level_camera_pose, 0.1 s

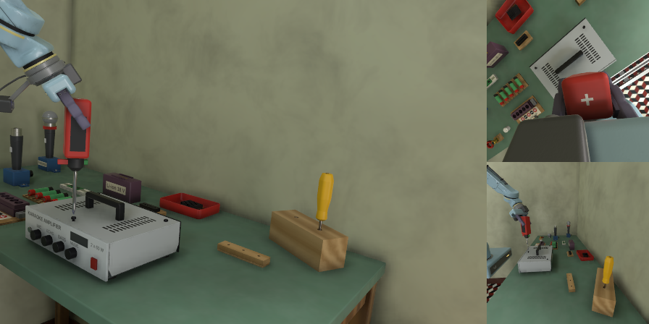R -302 83 750, 51 82 27, 47 0 -88, 41. Base. Camera 352, 2 18 98, 100 -10 0
R425521437551582527547500412041 B500500500

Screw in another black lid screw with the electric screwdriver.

R425522437551582527547500412032
